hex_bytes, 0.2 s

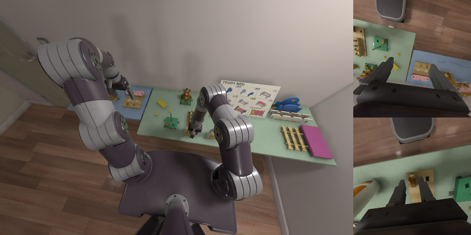R 131 851 365, 0 100 0, -99 0 16, 35. L -305 525 456, 0 100 0, -99 0 14, 94. Base. Camera 909, 0 86 51, 100 0 0

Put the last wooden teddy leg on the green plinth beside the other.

8047FB8E2800800800A07800800800800800800000800800800
